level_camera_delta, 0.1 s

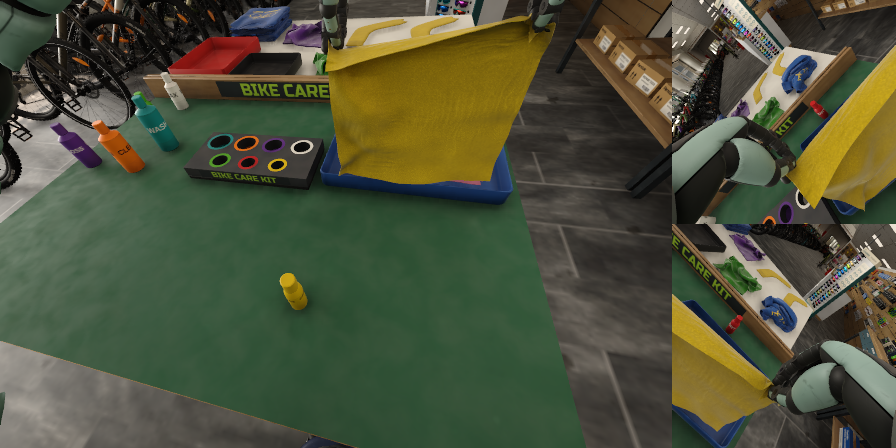R 202 99 322, 0 100 0, 22 0 98, 0, tips 16 39 103, 18 53 104, 4 41 105. L -14 117 369, 0 100 0, -22 0 -98, 0, tips 16 -46 100, 18 -52 104, 4 -37 103. Base. Camera 358, -7 79 61, 100 9 0

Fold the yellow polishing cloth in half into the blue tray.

R504509517500500500500t499513494i499492497m500494497 L503509517501500500500t498495497i499508497m500501499
